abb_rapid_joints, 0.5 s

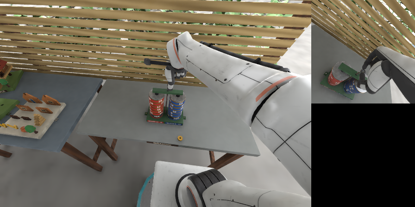R joints -22 -17 121 -32 50 19, 511 151 297, 0 0 -100, 100 0 0, 8, tips 24 46 155, 25 85 157, 9 64 89, -14 62 79, -31 59 72. Torso joints 475. Base. Camera 16 166 736, 63 8 -77, 12 -99 0
MoveAbsJ [-22.1,-17.2,120.5,-32.4,50.3,19.3], vmax, fine, tool0;
g_MoveTo 7.6;
Set_thumb [24.3,45.6,154.8];
Set_index [25.2,84.8,156.9];
Set_middle [9.3,64.2,88.7];
Set_ring [-14.0,61.5,79.3];
Set_little [-31.2,59.3,72.5];
Set_torso [474.9];
Set_base [0.0,0.0,0.0];

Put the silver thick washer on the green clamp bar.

MoveAbsJ [-23.7,-16.5,122.1,-34.0,48.4,23.3], vmax, fine, tool0;
g_MoveTo 0.0;
Set_thumb [25.3,53.2,151.6];
Set_index [26.2,77.6,153.5];
Set_ring [-14.2,61.9,78.9];
Set_little [-30.7,59.3,72.6];
Set_base [-0.1,0.2,0.0];
